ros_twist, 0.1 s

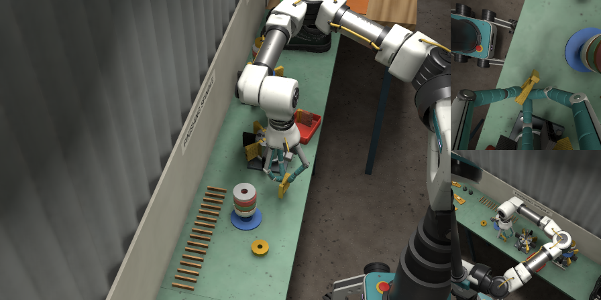R 424 -48 65, -6 -3 -100, 95 -31 -5, 6, tips 0 -13 199, 4 6 197, -5 6 197. Camera 435 956 1195, 10 -69 -71, -99 -10 -4

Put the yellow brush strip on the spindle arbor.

twist: {linear: {x: -0.001, y: 0.001, z: 0.016}, angular: {x: 0.00, y: 0.00, z: 0.00}}
gripper: {position: 0.004}
thumb: {thumb_x: 0.000, thumb_y: 0.000, thumb_z: 0.000}
index: {index_x: 0.008, index_y: -0.012, index_z: 0.000}
middle: {middle_x: -0.006, middle_y: -0.012, middle_z: -0.004}
